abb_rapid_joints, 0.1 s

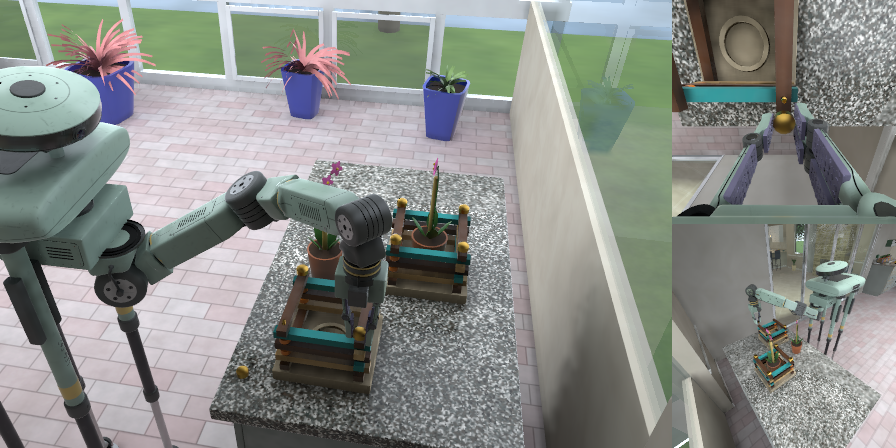R joints -18 121 84 59 65 110 -135, 777 -158 178, 0 1 -100, 100 -3 0, 24. Torso joints 610. Base. Camera 854 -908 967, -13 80 -59, 99 16 0
MoveAbsJ [-18.4,121.4,83.9,59.3,65.0,110.3,-135.4], vmax, fine, tool0;
g_MoveTo 23.7;
Set_torso [610.3];
Set_base [0.0,0.0,0.0];

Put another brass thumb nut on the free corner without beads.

MoveAbsJ [-18.4,121.4,83.9,59.2,65.0,110.3,-135.2], vmax, fine, tool0;
g_MoveTo 1.1;
Set_base [0.1,0.2,0.0];
